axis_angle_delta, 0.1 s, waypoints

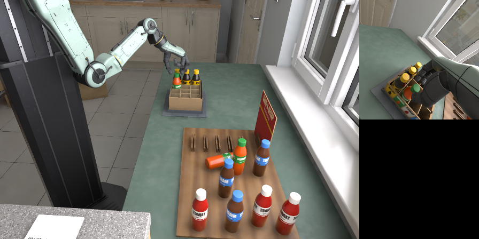R 60 572 952, 2 4 -100, 54 84 5, 36, tips 19 29 149, 30 84 150, 8 84 149, -13 51 72. Base. Camera 944 -266 1467, -59 58 -55, 70 72 1

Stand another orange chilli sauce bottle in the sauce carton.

position: 3.7 -1.4 2.5; rotation: 0.47 -0.54 -0.69 0.7; gripper: 3.5; thumb: 0.0 -0.1 0.0; index: 0.1 0.0 0.0; middle: 0.0 0.0 0.0; ring: 0.0 -0.1 0.6
base: 0.1 0.0 0.0
